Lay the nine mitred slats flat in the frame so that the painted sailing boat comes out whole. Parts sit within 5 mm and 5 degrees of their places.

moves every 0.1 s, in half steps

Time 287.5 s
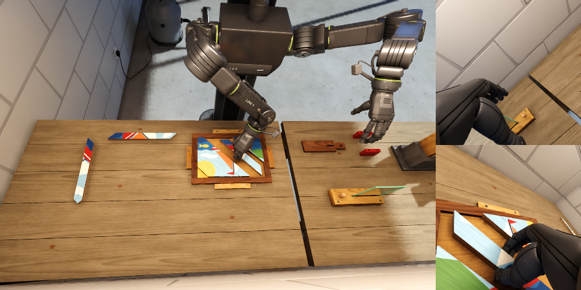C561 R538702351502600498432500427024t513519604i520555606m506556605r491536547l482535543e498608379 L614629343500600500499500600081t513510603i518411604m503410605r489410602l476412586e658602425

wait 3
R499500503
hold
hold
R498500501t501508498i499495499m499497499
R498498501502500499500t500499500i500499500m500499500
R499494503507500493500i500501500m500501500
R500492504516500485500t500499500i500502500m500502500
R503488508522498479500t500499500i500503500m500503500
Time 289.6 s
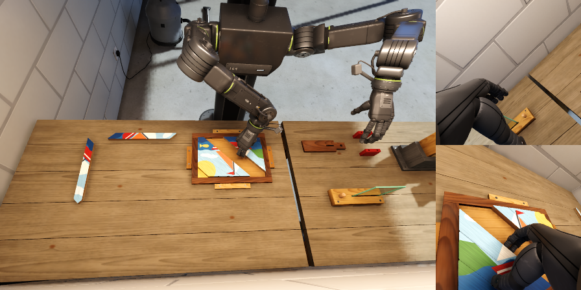C561 R544700357515598512434519428047t513510604i521569605m505569605r492534554l482533549e493608379 L614629343500600501499499600081t513510603i518411604m503410605r489410602l476412586e658602425

Rl500500502
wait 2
R493500497
R487498491
R486492490
R487484491
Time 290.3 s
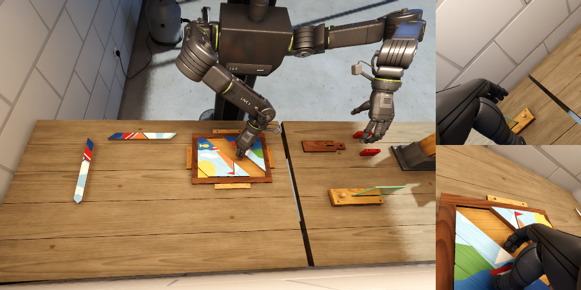C561 R543699356515598513434519428047t513510604i521569605m505569605r492534555l482533550e491608379 L614629343500600500499500600081t513510603i518411604m503410605r489410602l476412586e658602425

R485464495
R475448497500502500500
R442446495498508501500
R404456491499514503500e421466525
R371472488498518504500e404472529
